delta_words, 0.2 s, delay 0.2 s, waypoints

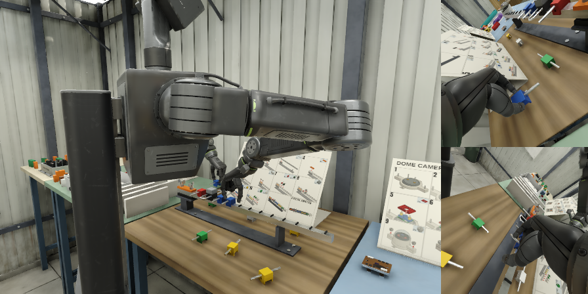R 37 316 823, 1 100 2, -80 -1 60, 26, tips 12 12 104, 12 66 105, 6 36 62, -8 34 55, -18 33 49. L -17 376 1211, 0 100 0, -73 0 68, 10, tips 13 -22 104, 13 -53 105, 5 -37 55, -8 -34 50, -18 -33 45. Base. Camera 454, 0 17 99, 100 1 0

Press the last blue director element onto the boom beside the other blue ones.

R down 60 near 90 ccw 1 tipleft 1 open 1t500500500i500500500m500500500r500500500l500500500 L right 20 up 80 near 90 tipaway 0 close 10t502482495i503517493m500499498r500499498l500499498 B500500500
